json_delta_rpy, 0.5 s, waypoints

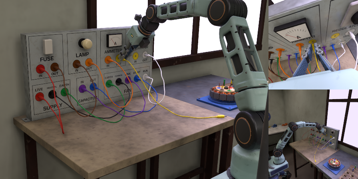R 769 -107 221, 72 1 -70, 1 -100 0, 11. Base. Camera -421 831 504, 74 -62 -28, -64 -77 2

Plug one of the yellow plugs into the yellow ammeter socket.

{"arm": {"position": {"x": 13.2, "y": 0.3, "z": 0.2}, "rotation": {"roll": 0.0, "pitch": -0.1, "yaw": 0.0}, "grip": 0.00}, "base": {"forward": -0.2, "left": 0.0, "turn_left": 0.0}}
